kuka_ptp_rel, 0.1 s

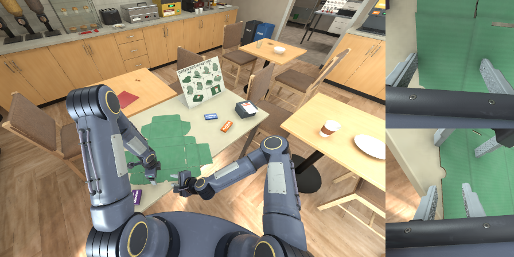R joints 9 88 38 121 9 -44 38, 332 155 34, 30 72 -62, 76 21 61, 36. L joints 3 44 -16 123 -49 11 -41, 357 267 13, 2 1 -100, 96 27 2, 92. Torso joints 568. Base. Camera 48 11 780, 66 10 -75, 15 -99 0

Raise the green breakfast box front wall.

R: PTP_REL {A1 0.07, A2 -0.01, A3 -0.03, A4 -0.02, A5 -0.05, A6 0.07, A7 -0.01}
L: GRIP(89.4)
